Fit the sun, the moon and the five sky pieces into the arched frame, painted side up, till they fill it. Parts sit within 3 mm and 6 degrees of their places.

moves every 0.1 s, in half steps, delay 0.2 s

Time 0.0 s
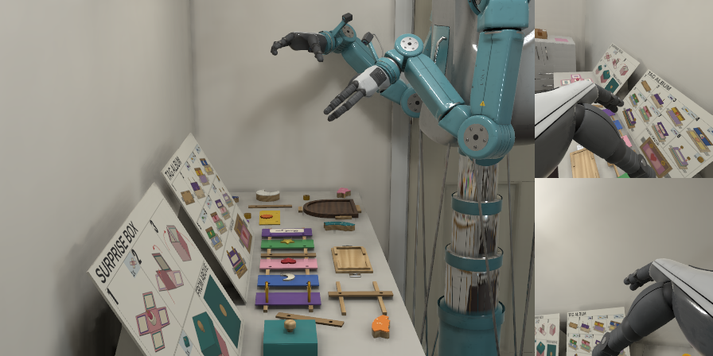C514 R520530710484534407403476507096t515488623i521606624m504606625e607567751 L537557641423561517518495598096t515512623i521394624m504394625e616570614

hold
R500506500e500504511 L500504500
R500518500e503514527 L500518500e500516500
R500534500e502528539 L500532500e500532500
R499546502e504538542 L500546500e501542498
R498556499e507540539 L500556500e504546495
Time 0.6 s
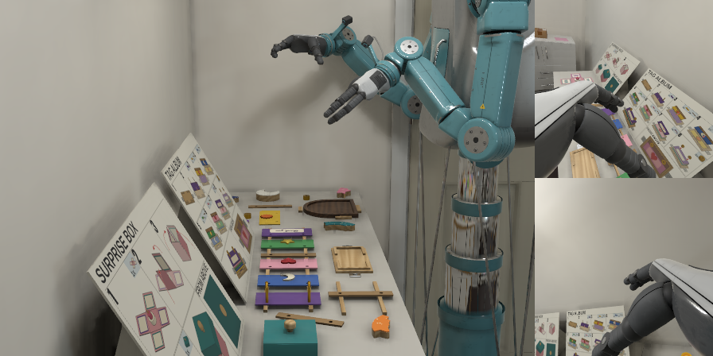C514 R520534710484535408403476507096t515488623i521606624m504606625e607570756 L537560641423561517518495598096t515512623i521394624m504394625e616574614

R498554499e507540533 L498554499e503544497
R499498502 L500498504e499498502
hold
R500504500 L499500502
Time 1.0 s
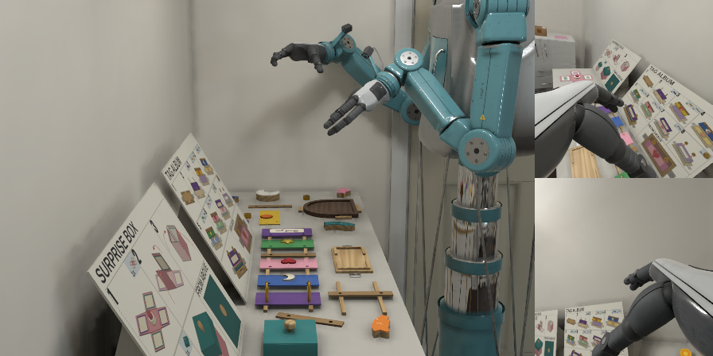C514 R520538710484534407403476507096t515488623i521606624m504606625e608573758 L537564641423561517518495598096t515512623i521394624m504394625e616577614

hold
hold
B500502500
B498511500
